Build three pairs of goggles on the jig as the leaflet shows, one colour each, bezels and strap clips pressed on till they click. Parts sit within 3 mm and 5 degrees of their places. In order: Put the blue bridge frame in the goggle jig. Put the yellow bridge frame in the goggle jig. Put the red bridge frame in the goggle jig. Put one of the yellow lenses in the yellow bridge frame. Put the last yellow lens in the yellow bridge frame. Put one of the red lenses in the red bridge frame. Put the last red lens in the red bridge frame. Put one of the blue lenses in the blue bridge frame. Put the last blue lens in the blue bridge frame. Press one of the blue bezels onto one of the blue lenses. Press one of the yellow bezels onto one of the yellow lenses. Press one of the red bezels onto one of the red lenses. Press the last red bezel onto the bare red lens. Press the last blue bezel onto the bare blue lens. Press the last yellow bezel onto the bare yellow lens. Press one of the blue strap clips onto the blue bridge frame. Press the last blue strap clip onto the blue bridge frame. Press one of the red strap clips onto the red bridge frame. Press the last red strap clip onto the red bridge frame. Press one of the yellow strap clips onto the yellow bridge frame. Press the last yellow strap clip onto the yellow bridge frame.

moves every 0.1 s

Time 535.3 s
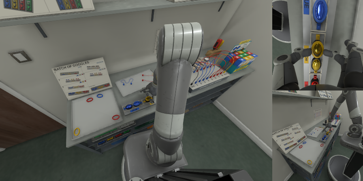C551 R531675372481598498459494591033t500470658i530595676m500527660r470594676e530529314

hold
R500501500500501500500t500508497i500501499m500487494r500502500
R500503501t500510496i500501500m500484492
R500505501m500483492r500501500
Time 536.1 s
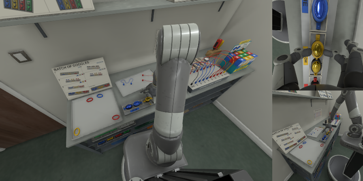C551 R531678372481598499460494591033t500470658i530595676m500527660r470595676e530530316

R500507500
R500510500500501500500
R500512500
R500511500500500500500
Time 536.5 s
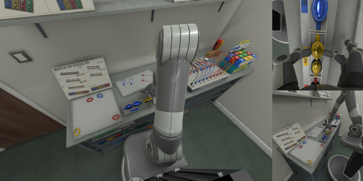C550 R531679372481598499460493591034t500470657i530595676m500527658r470594676e530530318

R500509500
R501505500
R501500500
R500496500
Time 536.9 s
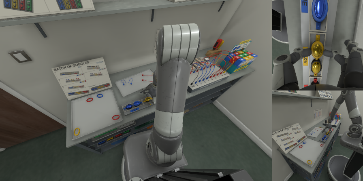C551 R531678372481598499460493591034t500470658i530595676m500527659r470594676e531530316

R500494499
hold
R500498500
hold
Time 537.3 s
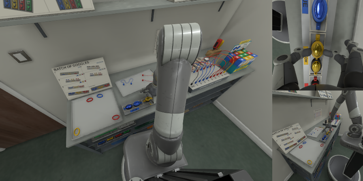C551 R531676372481598499460493591033t500470658i530595676m500527660r470594676e531529315

hold
R500502500t500508497m500487495
R500504500t500503499m500495499
Rt500499500m500501500
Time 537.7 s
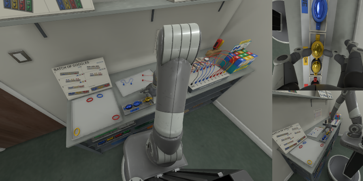C551 R531677372481598499460493591033t500470658i530595676m500527661r470594676e531530316

R500498500t500497500m500502500
R495490500500501500500t500496500m500504500
R487483500500504500500t500493501i500507497m500507500r500507497
R475485500500510499500t500493502i500516492m500508502r500518490
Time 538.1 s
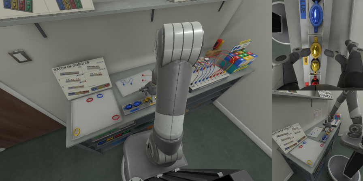C551 R527672372481598500465493593043t500465659i530598674m500532661r470598675e529528312

R465492500500515498500t500495502i500517491r500520489
R460497501500518498500i500516490r500519487
R460498501500518499500i500514490r500513491
R460498501500518499500i500511491r500509493
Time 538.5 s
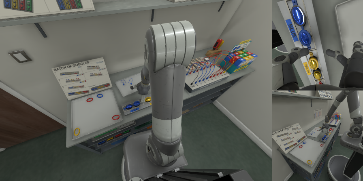C551 R509671372485599505491494599051t500462660i530619662m500536662r470621660e522526307

R459499501500518499500i500507494r500505496e476501493
R459500501500518499500i500504496r500502498
R459500501500517499500r500503497
R460500500500517499500
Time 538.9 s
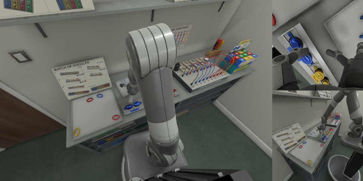C551 R491671373488599508519495598051t500462660i530624657m500536662r470622660e511527304

R460500500500518499500
R459500501500518499500
R460500501499518499500
R460500501499518499500
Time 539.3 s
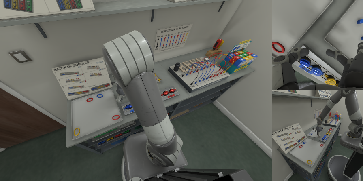C551 R473671373493599509546495589051t500462660i530624657m500536662r470622659e499530301

R459500501499518499500
R459500501499517499500
R460500501500517499500
R460500501500518499500
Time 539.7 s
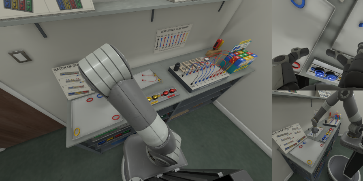C551 R455671373498600509569495572051t500462660i530624657m500536662r470622659e485536298

R460500501499518500500
R460500501499517500500
R460500502499517500500
R460500501499518500500
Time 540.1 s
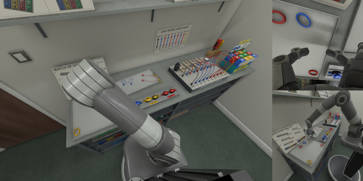C551 R437671374501600508586495550051t500462660i530624657m500536662r470622659e473545295

R460501501499518500500
R460501501499517500500
R460501502499517500500e476527498
R460501502499517501500e477528500
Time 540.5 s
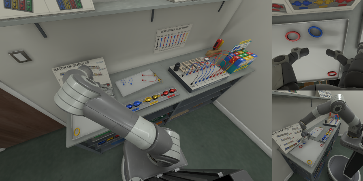C551 R419671374504600505597495524051t500462660i530624657m500536662r470622659e461556294

R460502501498517501500
R461504502498518501500
R462507502499518501500
R467510501499517501500
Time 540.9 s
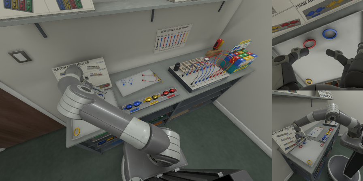C551 R401673374504600501600496496051t500462660i530624657m500536662r470622659e453570296

R474512501499516501500
R484513502499513501500
R492513501499510501500
R498508500500505502500
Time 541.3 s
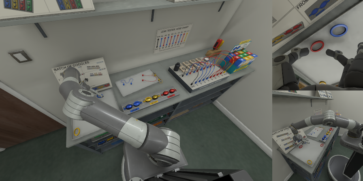C551 R395679375504600499597496478051t500462660i530624657m500536662r470622659e449580300

R500502500
hold
hold
R500507500
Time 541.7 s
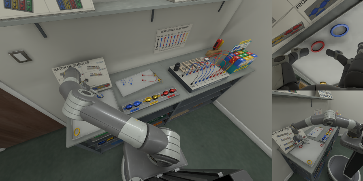C551 R395679375503600499597497478051t500462660i530624657m500536662r470622659e449580300

R501513499500499500500
R501514499
R500511499
R500508500
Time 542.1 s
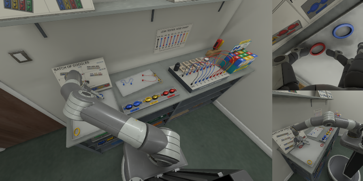C551 R395685374503600499598497479051t500462660i530624657m500536662r470622659e448582300

R500505500
R500503500
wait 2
Rt500504498m500496498r500503497
Rt500505498m500495498
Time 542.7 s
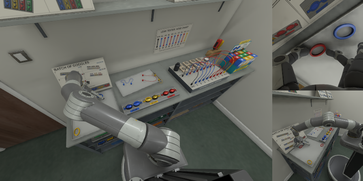C551 R395686374503600499598497478050t500462660i530624657m500535662r470622659e448583300

Rt500505498
Rm500497499r500503497
Rm500494499
Rt500497501m500498499
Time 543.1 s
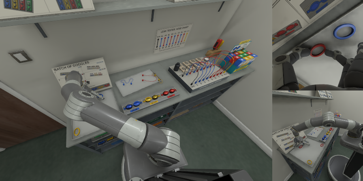C551 R395686374503600499598497478041t500466658i530624657m500531660r470621660e448583300

Rt500499501i500497503m500496498r500501499
Rt500501500i500494505m500496498r500498501
Rt500504498i500493506m500493498r500497503
Rt500505498i500492506m500493499r500496503
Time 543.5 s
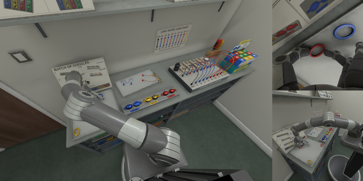C551 R395686374503600499598497478041t500465659i530620661m500529659r470616664e448583300

Ri500492506m500492498r500497502
R500497500t500506498i500492506m500491497r500495503
R500493500i500492505m500490497r500492505
R501489500i500492505r500492505
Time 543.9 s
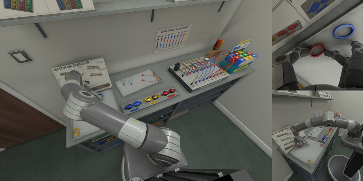C551 R395685374503600499598497478040t500465659i530610668m500529660r470611668e448582300

R501488500i500492505r500492505
R500487500i500492505r500492505
R499486500i500492504r500493504
R500491500
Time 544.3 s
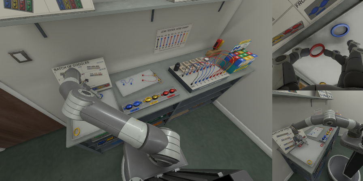C551 R395679374503600500598497478040t500465659i530601674m500529661r470601674e449579299

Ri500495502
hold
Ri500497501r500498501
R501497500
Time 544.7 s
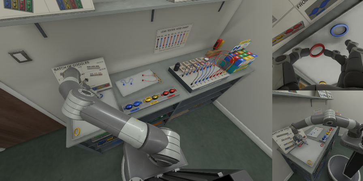C551 R395678374503600499598497478040t500465659i530596676m500529661r470599675e449579299

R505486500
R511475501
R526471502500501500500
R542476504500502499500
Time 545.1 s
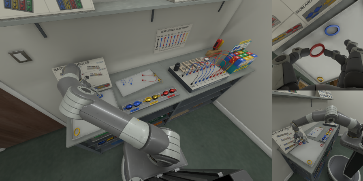C551 R401670375503600500597497478040t500465659i530594676m500529661r470598675e453571297

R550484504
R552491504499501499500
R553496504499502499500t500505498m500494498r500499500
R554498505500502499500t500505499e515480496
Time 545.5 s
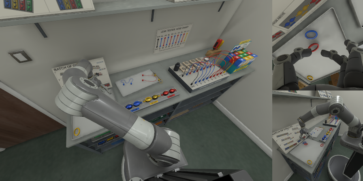C551 R424665377503600499597497476025t500471657i530594676m500519657r470597676e460557295

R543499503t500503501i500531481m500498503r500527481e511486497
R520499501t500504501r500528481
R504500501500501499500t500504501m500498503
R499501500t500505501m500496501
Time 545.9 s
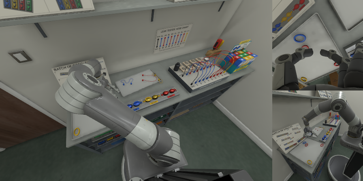C551 R435664378503600500597497474019t500475658i530623659m500517660r470622659e464553294

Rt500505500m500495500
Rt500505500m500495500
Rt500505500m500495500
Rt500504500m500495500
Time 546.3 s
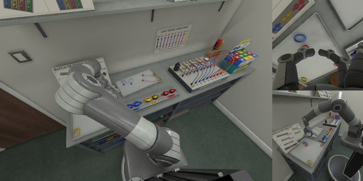C551 R435665378503600500597497474008t500480658i530625657m500511660r470624657e463554294

Rt500505500m500495500
Rt500501500m500503500
R494502497500502500500t500492500m500515500
R485505493500505500500t500483500m500523500
